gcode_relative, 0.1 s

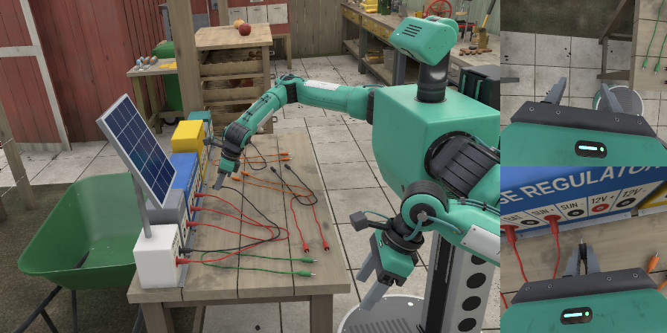R 656 -284 909, 42 -7 -91, -15 -99 1, 14. L 396 448 1034, 41 -10 -91, -25 -97 0, 66. Base. Camera 647 1039 1610, -8 -90 -44, -99 12 -8

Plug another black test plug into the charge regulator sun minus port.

T1 G91 G1 X4.9 Y-0.5 Z-0.6 A0.0 B0.0 C0.0 S0.5
